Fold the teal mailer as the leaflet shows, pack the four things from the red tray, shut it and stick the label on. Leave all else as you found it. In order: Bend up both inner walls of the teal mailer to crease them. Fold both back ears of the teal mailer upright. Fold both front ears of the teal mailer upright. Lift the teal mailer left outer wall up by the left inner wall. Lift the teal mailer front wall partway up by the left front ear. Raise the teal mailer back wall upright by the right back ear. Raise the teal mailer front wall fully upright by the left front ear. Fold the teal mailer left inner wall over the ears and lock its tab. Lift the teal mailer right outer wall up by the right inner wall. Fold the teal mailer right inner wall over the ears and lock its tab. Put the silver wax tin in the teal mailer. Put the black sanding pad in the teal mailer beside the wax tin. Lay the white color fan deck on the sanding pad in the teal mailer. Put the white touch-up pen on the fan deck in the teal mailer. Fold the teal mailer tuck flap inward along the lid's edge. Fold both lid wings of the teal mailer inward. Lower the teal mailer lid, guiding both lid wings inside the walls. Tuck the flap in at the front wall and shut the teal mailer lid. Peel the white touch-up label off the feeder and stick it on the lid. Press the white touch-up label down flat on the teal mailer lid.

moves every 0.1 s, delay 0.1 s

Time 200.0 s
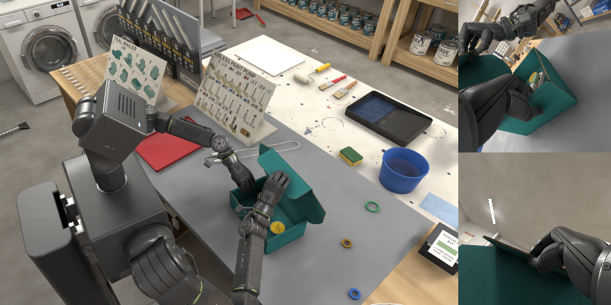C543 R541713449549514586513401509000t512535604i516545605m506549607r489551605l476549594e505734336 L513755468523597492443521580004t512470604i518454605m506452606r490449602l478446592e423696504

hold
hold
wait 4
Lt509466480m498513493
hold
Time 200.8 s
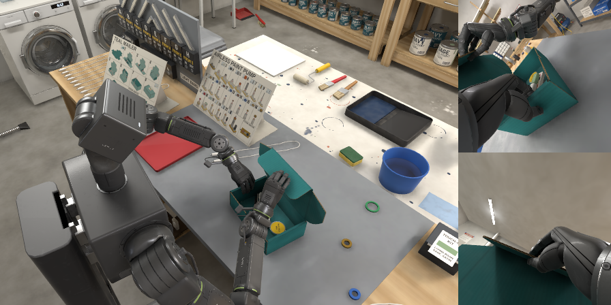C543 R541713450549514586513401508000t511535604i516545605m506549607r488551605l476549594e505733336 L513755468523597491443521580004t512470604i518454605m504452606r490449602l477446592e423696504

Lm500512494
R502512501t505528484i500484492m498487494r501491497l502493498 Lt508470485i499515493m503508496
R501507500495499512500t502513495i500493497m499494498r501495499l500497499 L501501500t504486496i500506498m501503499r501502499l500501500
R500500499491499518500t500499500i499500500m501500500r501500500l501500500 Lt500501500i501500500m499500500r500499500l500499500
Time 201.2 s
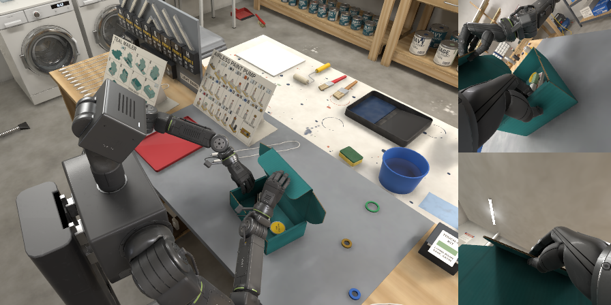C543 R541714450549514586513401509000t511535603i517546605m504550608r488552605l476550594e505733336 L513755468523597491443521580004t512470604i516454605m502452606r490449602l477446592e423696504

R498489498489499522500t501498500i499500499m501499499r500500499l500501500e485508499 L500500500i501499500m499499500r500499500l500498500
R497481498488498524500t501498500i500500499m501499499r500500499l500501500e514491495 L500499500t500501500i500498500m499498500r500498500l500498500
R498476499488498524500t501499500i500500499m500500499r500500499l500503500e542474494 L500498500t500501500i500498500r500497500l500497500
R499476500486499524500t500496500i500504500m501504499r500503499l500504499e553464497 L500497499t501504499i500496499m499496499r500495500l500496500
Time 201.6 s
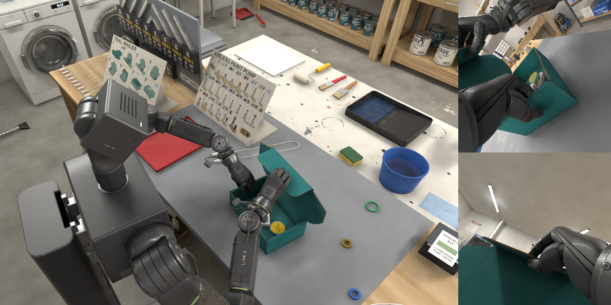C543 R541710449544533583534408519005t511532604i516548605m506552607r489554605l477552594e501736336 L513755468523597491443521579009t511472605i518452605m501449606r489447602l477444592e422696504

R497475499486499523500t500490500i501510500m500508499r501507498l500512498e550463502 L499492499t501510500i500489500m500491499r501495500l500491500
R494473497487499521500t501485501i501516500m499508499l500512498e542465506 L499486499t501512500i500487500m501489499r500491500l500489500
R487470493490499517500i501512500m498507499r501507498l500509498e533471507 L499474499t500508500m501491500r501494500l500493500
R479467488492499512500i501506500r500504499l500503499 L499462499t500504500r500495500l500499499
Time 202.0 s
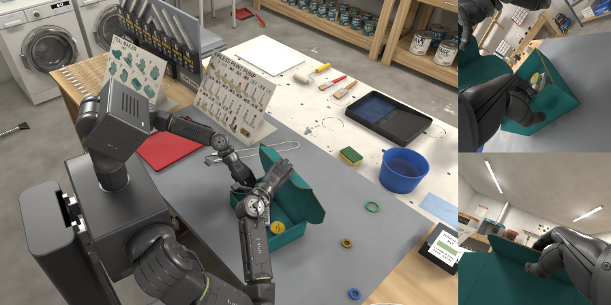C543 R540703449533554577555423531027t512521604i517560605m505560606r490561603l477564592e517725336 L513752469523597491443521579029t512482605i518440605m501440605r489439602l477433592e422694505

R486472475497498510500i501500500 L497460501498496501500m501498500r500499500l499502500
R503482458502497512500m499501499l500499500 L495465506496489503500m501500500l499502500
R520492445506497515500i500499500 L493474510493482505500m502500500
R530499437508497517500r500499500e495474423 L492479511492478506500e483483505
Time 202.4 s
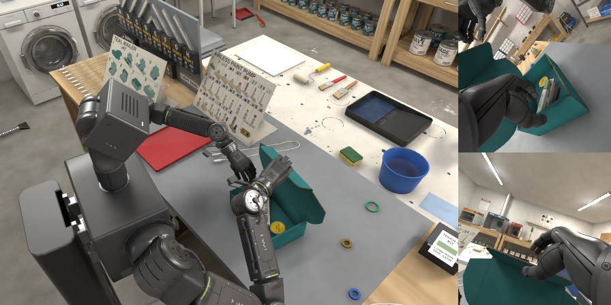C543 R537695440523561576564432535034t512516605i518563605m504563605r489564602l477565592e523718334 L513740470522597490437522575034t512484605i518438605m502437605r489437602l477435592e420689507

R534502436507499516500e491468422 L492482512491477506500
R536505437505502515500e488464427 L492484514491477506500
R538511442502506513500e485466439 L492486516490477505500
R541517447500510513500e485471453 L492488517490476505500
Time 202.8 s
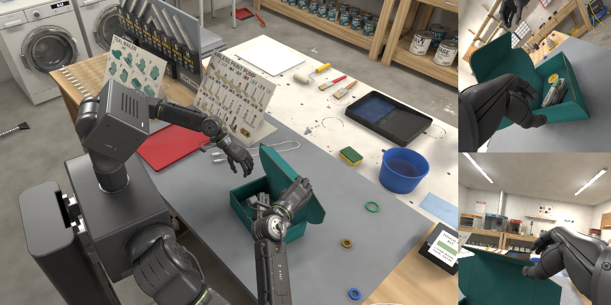C543 R548696420512558580575442531034t512516605i518563605m503563605r489563602l477565592e521709309 L510735474519597486419523554034t512484605i518438605m503437605r489437602l477435592e413684508

R542524455500512514500e486480467 L493489518490476504500
R542529464502513516500e489491480 L493491519491476504500
R540532474505512518500 L493492520491476503500
R536533482508511519500 L494492520490476502500
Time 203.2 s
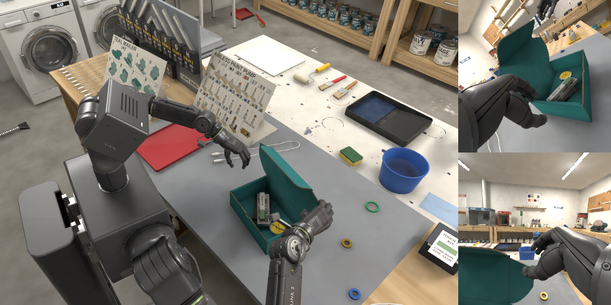C543 R562703406512559580587455520034t512516605i518563605m503563605r489563602l477565592e516701295 L508731480518596480407524528034t512484605i518438605m503437605r489437602l477435592e408681509

R531532491510509520500 L495493521490476501500
R525530499512508520500 L497493521489477500500
R521529506513507519500 L498494521489477499500
R517528511514506519500 L498494521489477499500
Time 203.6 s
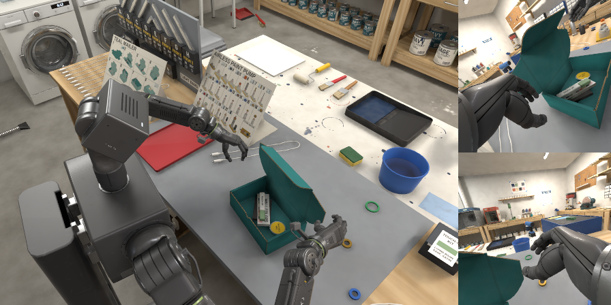C543 R572713404507552585596474507034t512516605i518563605m503563605r489563602l477565592e515705296 L507729486523594475403524500034t512484605i518438605m503437605r489437602l477435592e402679509

R515528514515505518500 L499495520488477498500
R514527515515504518500 L501495519487478497500
R511521512513504515500 L505495517486479495500
R506513507 L507497514485480494500
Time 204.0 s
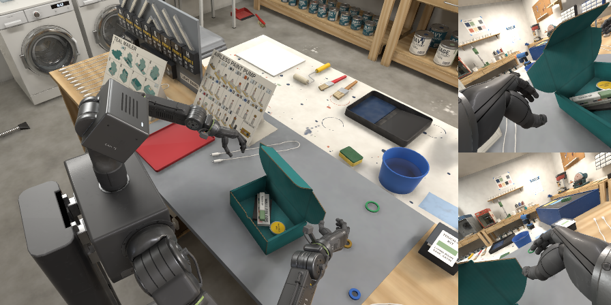C543 R577722409503538592600495499034t512516605i518563605m503563605r489563602l477565592e514713303 L507727493532589469407524472034t512484605i518438605m503437605r489437602l477435592e398679508

R502505503 L510497511484481492500
L511497510484482491500
L512497509483482491500
L512498509483482491500
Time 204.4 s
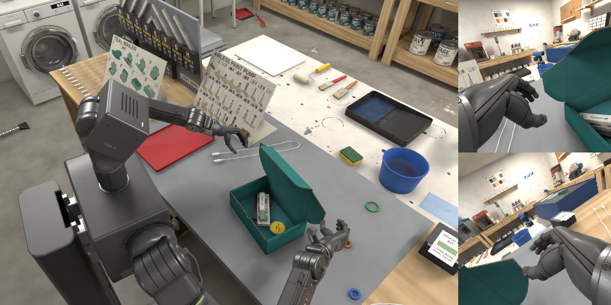C543 R578724410502534594600500497034t512516605i518563605m503563605r489563602l477565592e513716307 L511726497547580463417525449034t512484605i518438605m503437605r489437602l477435592e398681508

L512498507482483491500
L512499506481484490500
L512499505480485490500
L512499505480486490500
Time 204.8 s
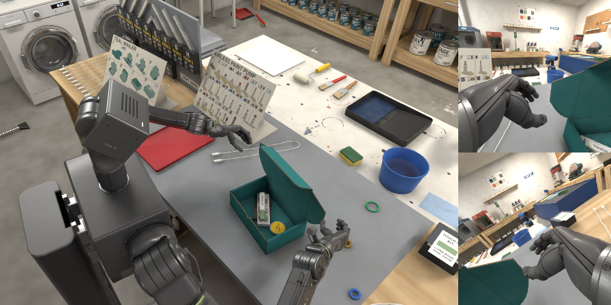C543 R578724410502534594600500497034t512516605i518563605m503563605r489563602l477565592e513716307 L516725499562567458431520431034t512484605i518438605m503437605r489437602l477435592e398688506

L512499504480487490500
L513500504480487490500
L513500503480487490500
L513500503480487489500
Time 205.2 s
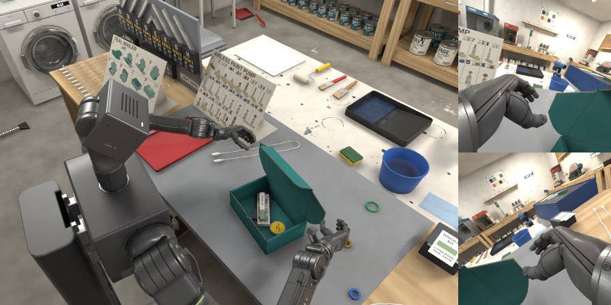C543 R578724410502534594600500497034t512516605i518563605m503563605r489563602l477565592e513716307 L521724501576547455445508417034t512484605i518438605m503437605r489437602l477435592e400700502

L510500503484489491500e507530485
hold
hold
hold
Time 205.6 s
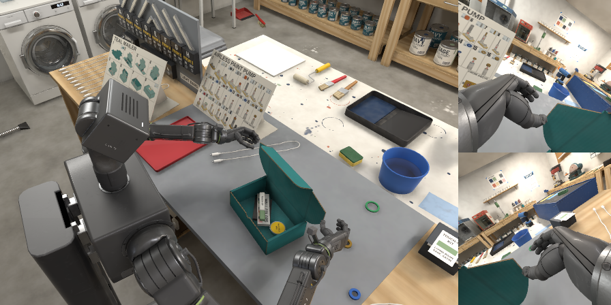C543 R578724410502534594600500497034t512516605i518563605m503563605r489563602l477565592e513716307 L524724502583534456454500411034t512484605i518438605m503437605r489437602l477435592e402708498

hold
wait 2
R494499505500501500500t500504500i500497500m500497500r500497500l500496500 L505499492t500496500i500503500m500503500r500503500l500502500
R489499511t500506500i500495500m500496500r500495500l500495500 L510499486499501501500t500495500i500504500m500505500r500505500l500504500
R485499517m500496500r500495500l500495500 L513498480t500495500i500504500r500505500
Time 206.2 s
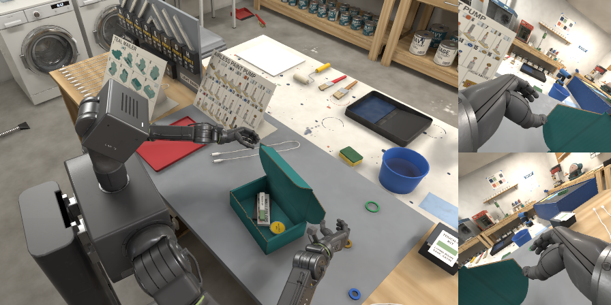C543 R578724410503534594600500497033t512517605i518562605m503562605r489562602l477564592e513717307 L524724502583534457454500411033t512484605i518438605m504438605r489438602l477435592e402708498

R485499519500501500500t500505500i500495500m500496500r500495500l500495500e496513517 L513499478t500495500i500504500m500505500r500505500l500504500
R485499521t500505500i500495500m500496500r500495500l500495500e497512518 L513498477500501500500t500495500i500504500m500505500r500505500l500504500
R486499520t500505500i500495500m500496500r500495500l500495500 L511499477t500495500i500504500m500505500r500505500l500505500
R490499515t500505500i500495500m500496500r500495500l500495500 L508499483t500496500i500504500m500505500r500505500l500505500
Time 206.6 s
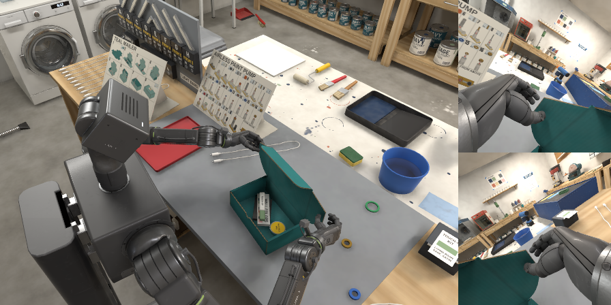C543 R574724416504534594600500496020t513524605i518556605m503557605r489556602l477557592e511721312 L529724495583534456453499412021t512477605i518444605m504444605r489444602l477440592e407711496

Rt500505500i500495500m500496500r500495500l499496500 Lt500495500i500504500m500505500r500505500l500506500
Rt500505500i500495500m500496500r500495500l499496500 Lt500495500i500504500m500505500r500505500l500506500
Rt500502500i500495500m500496500r500495500l500501500 Lt500495500i500504500m500505500r500505500l500506500
Rt500500499i500495500m500496500r500499500 Lt500500499i500505500m500505500r500506500l501500500
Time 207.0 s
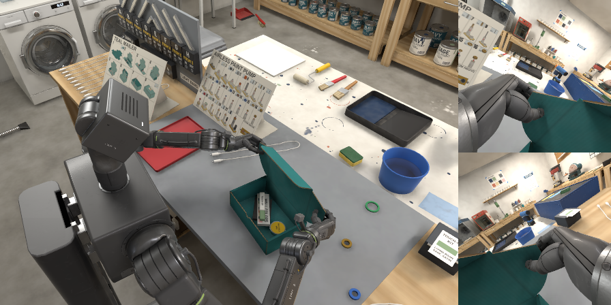C543 R571724420504534594600500496009t512529605i518549605m504552605r489550603l476552592e511723315 L531724491582535455453499412009t512472605i518449605m504451605r489450602l476447592e409713495

Ri500495500m500496500r500500499 Lt500500499i500505500m500505500r500500499
Ri500495500m500496501 Li500505500m500505500r500499499l501499499
Ri500500499m500496500 Li500505500
Ri500500499m500495500 Lt501494499i500503499m500501499r500501500l500501500
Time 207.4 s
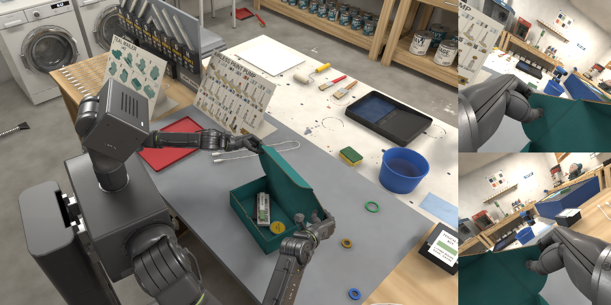C543 R571724420504534594600500496006t512528604i518545606m504547605r489549602l477554592e511723315 L531724491582535455453499412005t512473604i518454605m504456606r489452602l477446592e409713495

Rt501508498i499494498m500498499 Lt503481493i499508496m500504497r501502499l500501500
Rt503521492i499487495m500496497r500498499l500499500 Lt505469485i499514492m501508495r501504499l500502500
Rt504531484i498481491m500493495r501497499 Lt505467482i499514492m501510494r501504498l500503499
Rt505533482i498482491m501492495r501496499l500498500 Li500514492m501511494
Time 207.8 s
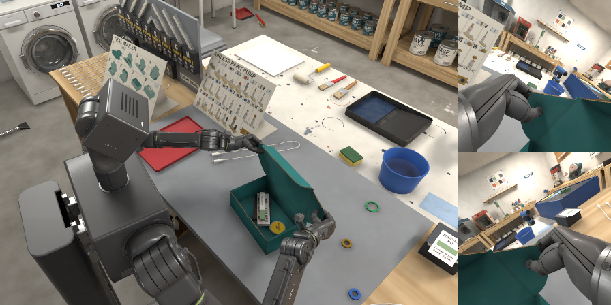C543 R571724420504534594600501496001t512530604i518542605m503544605r489549602l477554592e511723315 L531724491582534455452499412000t512469603i516458604m504456605r490452602l477447592e409713495

Lt505470483i501515492r500504499l501503499
Ri497481491 Lr500503499
Ri498481490l500498500 Ll501502500
hold
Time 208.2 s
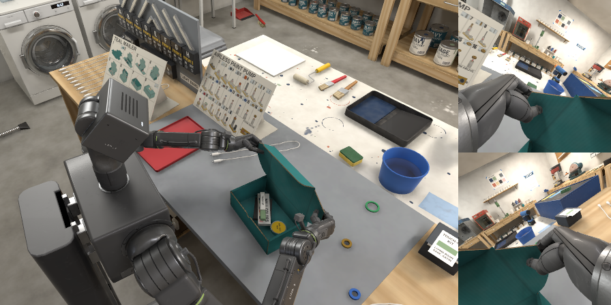C543 R571724420503534594600501496000t513532603i518542605m505543604r490546601l477552592e511723315 L531724491582534455452499412000t512468603i517458604m502457605r490453601l477448591e409713495

hold
Li499514493m503511494r500503499
R499500498500501500500r500498499l500498500 L498500500
R496500497500502500500 L496500498500498500500
